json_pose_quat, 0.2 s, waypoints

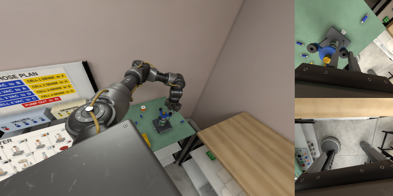R 422 -472 1320, 0 0 -100, 0 -100 0, 110. L 534 391 1036, 0 0 -100, 25 -97 0, 27. Head 56 41. Camera 98 71 1636, 42 63 -65, 83 -56 0
{"right": {"position": [0.422, -0.472, 1.320], "rotation": [0.000, -1.000, 0.000, 0.000], "gripper": 0.110}, "left": {"position": [0.534, 0.391, 1.036], "rotation": [0.001, 0.992, 0.125, 0.000], "gripper": 0.027}, "head": [0.979, 0.713]}

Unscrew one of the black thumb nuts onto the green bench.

{"left": {"position": [0.542, 0.384, 1.056], "rotation": [0.001, 0.999, 0.052, 0.000], "gripper": 0.000}}
